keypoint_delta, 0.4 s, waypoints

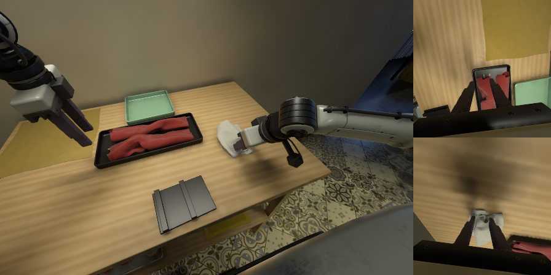R 127 415 368, -18 86 48, -94 0 -35, 41. L -334 308 312, 1 99 11, -36 -10 93, 45. Base. Head -20 46. Camera 436, 0 72 70, 100 0 0

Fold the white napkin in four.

R498500499517500507481500494 L500500500 B500500500
